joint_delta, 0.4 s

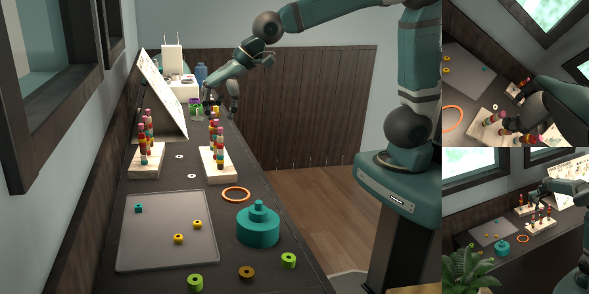R joints 16 0 110 32 0, 542 -124 183, 0 0 -100, 96 -27 0, 20, tips 15 22 124, 15 70 126, 6 44 74. Torso joints 477. Base. Camera 802 690 454, -28 -88 -39, -95 31 0

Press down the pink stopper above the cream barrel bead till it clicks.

R500500500500500492t500504500i500495500m501500500
